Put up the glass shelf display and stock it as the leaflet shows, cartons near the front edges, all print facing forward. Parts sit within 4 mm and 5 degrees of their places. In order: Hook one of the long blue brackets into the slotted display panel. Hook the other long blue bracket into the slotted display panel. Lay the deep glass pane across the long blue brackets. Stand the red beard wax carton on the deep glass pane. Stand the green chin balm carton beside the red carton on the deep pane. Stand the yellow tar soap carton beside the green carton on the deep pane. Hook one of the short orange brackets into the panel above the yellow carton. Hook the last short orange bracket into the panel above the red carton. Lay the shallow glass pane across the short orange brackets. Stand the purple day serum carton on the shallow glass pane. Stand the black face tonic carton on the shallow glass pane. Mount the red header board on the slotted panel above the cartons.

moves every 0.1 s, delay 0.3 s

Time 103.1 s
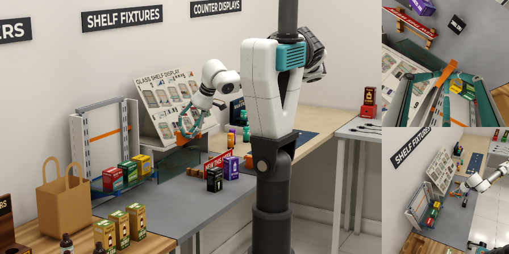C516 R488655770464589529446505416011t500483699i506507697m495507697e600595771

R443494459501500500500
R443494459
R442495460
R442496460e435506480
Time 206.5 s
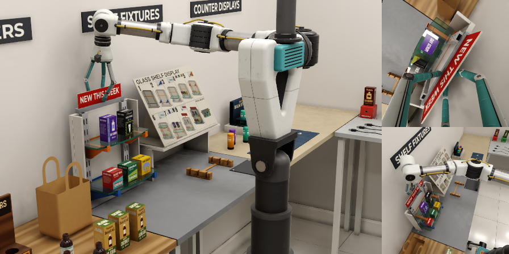C516 R412616769489599507416487553022t500482699i515509699m485509699e510558745

R505463497503501505500
R511466492503500504500
R520471486502500503500
R529478479
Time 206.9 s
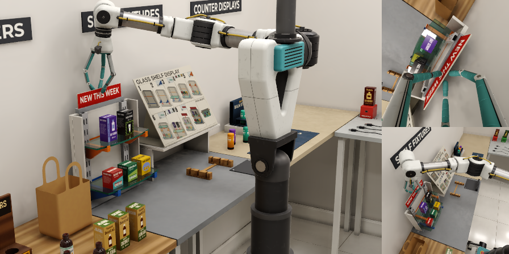C516 R412606769484598511417481552022t500482699i515509699m485509699e513554748

R536484476
R533490477
R527493481500500500500
R516496487
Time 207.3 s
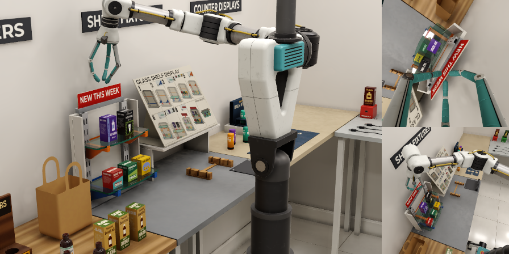C516 R419598764481597513418477552022t500482699i515509699m485509699e522552757

hold
hold
hold
hold
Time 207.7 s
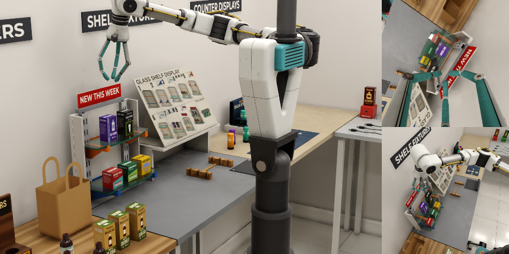C516 R426596760481597513418477552022t500482699i515509699m485509699e527553761

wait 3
R499498499
hold
hold
R500499498
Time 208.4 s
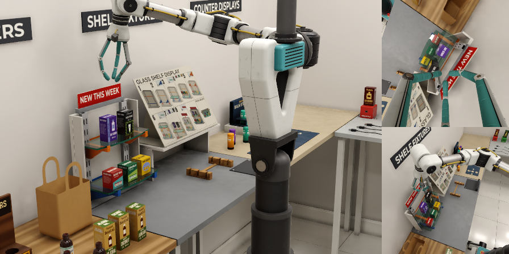C516 R426596760481597513418477552022t500482699i515509699m485509699e527553761

R501499498
hold
hold
hold
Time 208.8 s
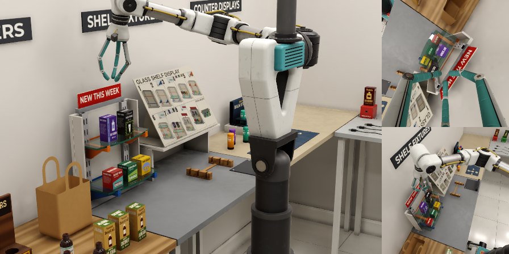C516 R426596760481597513418477552022t500482699i515509699m485509699e527553761

hold
hold
hold
hold
